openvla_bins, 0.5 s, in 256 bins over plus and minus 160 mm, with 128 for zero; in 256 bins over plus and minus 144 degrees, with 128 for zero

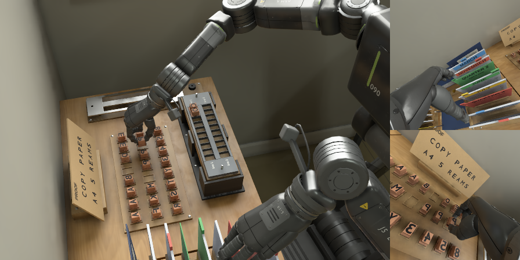R -157 25 1277, -1 66 75, -97 17 -16, 5, tips 15 33 124, 16 62 125, 7 44 66, -10 41 59, -21 40 53. L 101 200 746, 0 66 75, 93 -28 25, 96, tips 15 12 123, 21 -106 124, 4 -106 125, -13 -107 122, -28 -104 102. Base. Camera 1015, 1 -66 -75

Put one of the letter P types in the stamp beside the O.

159 76 84 128 128 128 0 128 128 128 128 128 128 128 129 126 128 129 126 128 129 126 128 128 128 128 128 128 255 128 128 128 128 128 128 128 128 128 128 128 128 128 128 128 128 128 128
